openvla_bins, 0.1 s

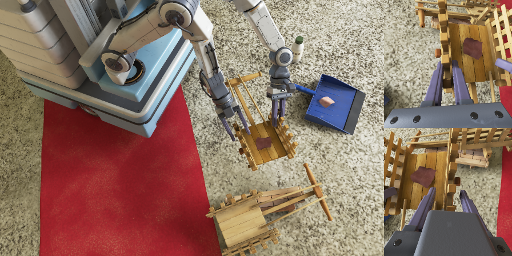R 177 24 1199, 45 80 40, -89 42 17, 48. L 316 -20 1207, 5 92 38, -95 17 -27, 16. Camera 1279, -11 -50 -86

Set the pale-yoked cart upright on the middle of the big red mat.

128 128 128 128 128 128 27 128 128 128 128 128 128 0
